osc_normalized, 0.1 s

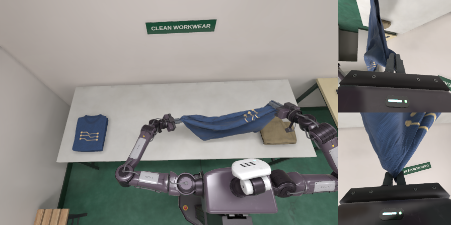R 496 -287 650, 80 33 -50, -28 94 17, 8. L 500 225 426, 32 -86 -39, 94 35 -1, 4. Base. Camera 13 266 1554, 44 4 -90, -1 -100 -4

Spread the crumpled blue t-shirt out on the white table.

[0.000, -0.007, -0.064, 0.010, 0.003, 0.007, 0.90, 0.000, 0.035, 0.087, 0.005, 0.004, 0.014, 0.99, 0.000, 0.000, 0.000]
